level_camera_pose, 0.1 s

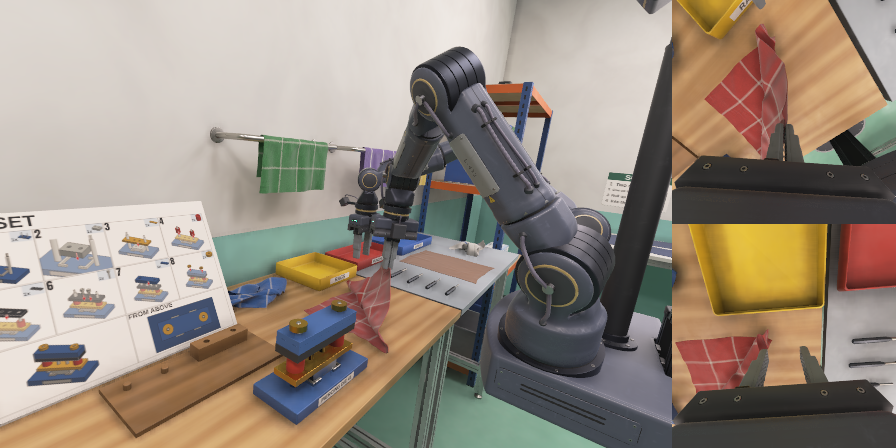R 105 294 1021, 0 100 0, 59 0 80, 44. L 158 269 851, -4 100 -1, 99 5 14, 2. Base. Camera 406, 2 20 98, 100 -9 0
R526574505500600500559500580044 L539567463496600499599505514002 B500500500

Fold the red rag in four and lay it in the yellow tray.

R526574505500600500560500580044 L545568463494600499599506514001
